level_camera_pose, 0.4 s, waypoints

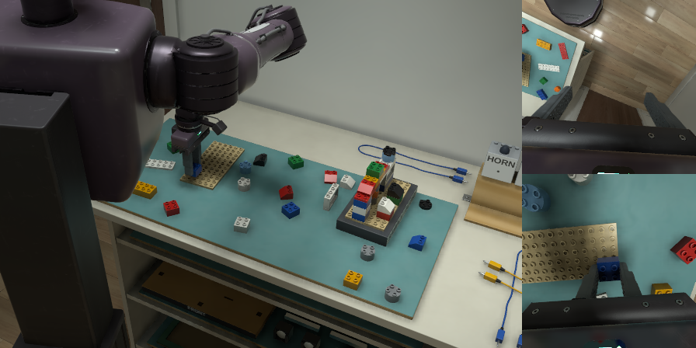R -166 933 1262, 0 100 0, -41 0 -91, 30. L -607 535 1281, 0 100 0, -99 0 13, 110. Base. Camera 991, 0 60 80, 100 -1 0
R459733565500600500459500409030 L348634570500600500401500513110 B500500500

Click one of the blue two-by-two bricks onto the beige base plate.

R459735565500600500460500409000
